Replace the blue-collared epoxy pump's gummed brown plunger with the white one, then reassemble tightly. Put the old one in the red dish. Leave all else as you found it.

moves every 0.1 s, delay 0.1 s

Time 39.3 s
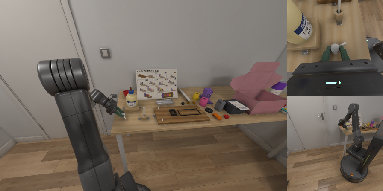C531 R460626389565576506512498401032e444524318 E466531

R501509499
R501508499
hold
R500502499
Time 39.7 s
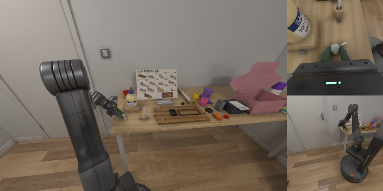C531 R460629389565576507512498401032e443525320 E466531

hold
hold
R500500499500500500500
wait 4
R500499499
hold
hold
R501499499500500500522
hold
R500500500
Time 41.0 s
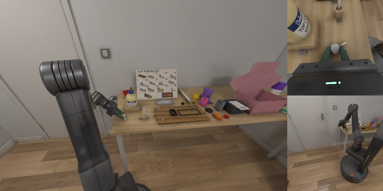C531 R460629389565576506512498401033e443525319 E466531

hold
hold
hold
R498489498
R496478498501501501500
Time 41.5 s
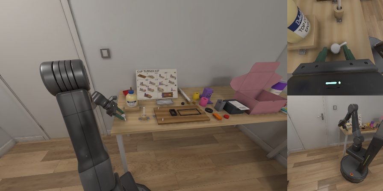C531 R460629389565576506512498401054e443525319 E466531

R495474499503504502500
R496477501506507503503
R498482502508511504500
R500485502510514505500
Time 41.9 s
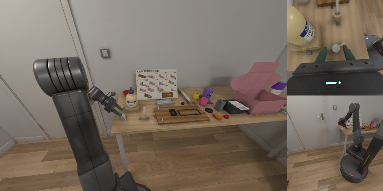C531 R458619389563578506504505400054e446522314 E466531

R500487503511515506500
R501488504511515506500
R502490504510515506500
R502490505510515505500
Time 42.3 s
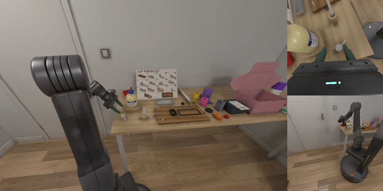C531 R458613391557582505480520404057e449521312 E466531

R502489505510515505500
R502489505509515505500
R503490505509516506500
R503491506509516506503
